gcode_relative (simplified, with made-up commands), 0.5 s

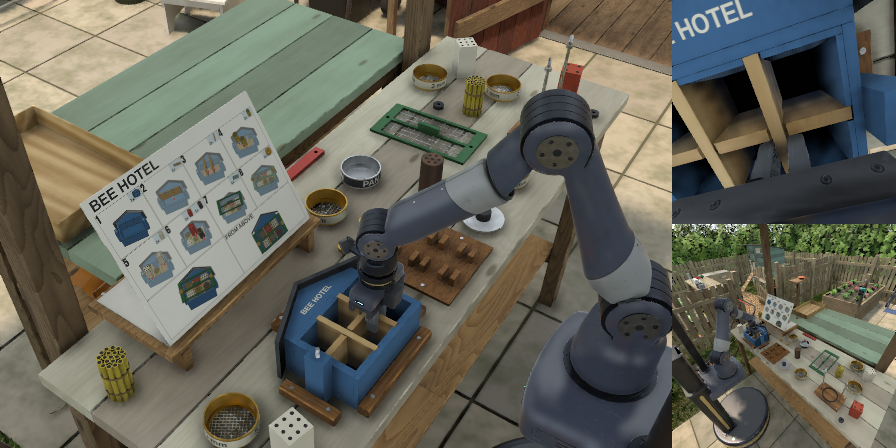R 457 159 68, -1 -1 -100, -4 -100 1, 11. Base. Camera 36 963 1139, 39 -62 -67, -85 -53 0

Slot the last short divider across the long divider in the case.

G91 G1 X-0.1 Y0.5 Z6.8 A0.2 B0.2 C0.0 S22.3
